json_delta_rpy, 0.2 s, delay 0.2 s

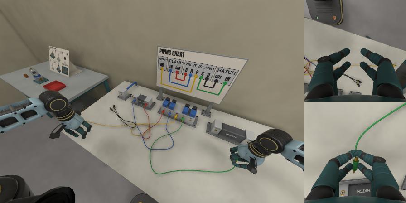R 377 -367 68, 0 1 -100, 42 91 1, 0, tips 19 -3 131, 19 7 131, -19 11 131, -19 -12 130. L 332 420 156, 0 0 -100, 0 100 0, 23, tips 19 20 131, 19 -20 131, -19 -20 131, -19 19 131. Base. Head 11 43. Camera 133 16 629, 72 14 -68, 19 -98 0

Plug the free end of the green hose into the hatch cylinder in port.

{"right": {"position": {"x": 24.6, "y": -22.4, "z": -5.8}, "rotation": {"roll": 0.0, "pitch": 0.1, "yaw": 3.2}}, "left": {"grip": 0.20}}
